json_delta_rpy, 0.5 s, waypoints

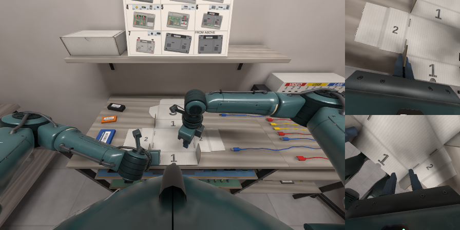R 375 -65 893, 0 0 -100, 87 -50 0, 34. L 348 100 839, 56 0 -83, 1 -100 1, 2. Base. Head 0 45. Camera 110 0 1314, 71 0 -71, 0 -100 0

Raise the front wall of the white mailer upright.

{"right": {"position": {"x": -0.2, "y": 4.3, "z": -0.8}, "rotation": {"roll": 0.0, "pitch": 0.0, "yaw": 21.5}}, "left": {"position": {"x": 15.2, "y": -0.1, "z": 6.4}, "rotation": {"roll": 0.5, "pitch": 22.1, "yaw": 0.0}, "grip": 0.00}, "base": {"forward": 0.3, "left": 0.1, "turn_left": -0.1}, "head": {"pan": 0.1, "tilt": 0.0}}
